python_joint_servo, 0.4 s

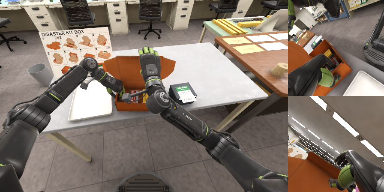R joints 35 14 -52 115 -42 -56 61, 555 8 1057, 89 16 -42, 41 7 91, 54, tips 15 13 124, 21 82 125, 5 81 125, -13 81 121, -28 83 109. L joints 58 31 -53 69 93 -84 -72, 520 148 841, 0 -1 -100, 17 99 -1, 3, tips 15 -37 124, 20 -56 125, 4 -54 126, -12 -52 122, -27 -51 110. Torso joints 399. Base. Head 0 50. Camera 100 1 1364, 64 0 -77, 0 -100 0
right.servo_j([0.610, 0.250, -0.911, 2.007, -0.738, -0.981, 1.072])
right.gripper.move(0.054)
right.move_thumb(0.015, 0.013, 0.124)
right.move_index(0.021, 0.082, 0.125)
right.move_middle(0.005, 0.081, 0.125)
right.move_ring(-0.013, 0.081, 0.121)
right.move_little(-0.028, 0.083, 0.109)
left.servo_j([1.004, 0.540, -0.927, 1.208, 1.625, -1.468, -1.262])
left.gripper.move(0.003)
left.move_thumb(0.015, -0.037, 0.124)
left.move_index(0.020, -0.056, 0.125)
left.move_middle(0.004, -0.054, 0.126)
left.move_ring(-0.012, -0.052, 0.122)
left.move_little(-0.027, -0.051, 0.110)
torso.move(0.399)
base.move(0.000, 0.000, 0.000)
head.move(0.000, 0.874)

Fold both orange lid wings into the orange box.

right.servo_j([0.650, 0.234, -0.904, 2.104, -0.576, -1.131, 0.927])
right.gripper.move(0.053)
right.move_thumb(0.015, 0.012, 0.124)
right.move_index(0.021, 0.081, 0.125)
right.move_middle(0.004, 0.081, 0.125)
right.move_little(-0.027, 0.082, 0.110)
left.servo_j([1.004, 0.541, -0.927, 1.211, 1.623, -1.467, -1.258])
left.gripper.move(0.000)
left.move_thumb(0.017, -0.074, 0.103)
left.move_index(0.020, -0.035, 0.115)
left.move_middle(0.005, -0.040, 0.118)
left.move_ring(-0.012, -0.046, 0.119)
left.move_little(-0.027, -0.052, 0.109)
head.move(0.002, 0.873)
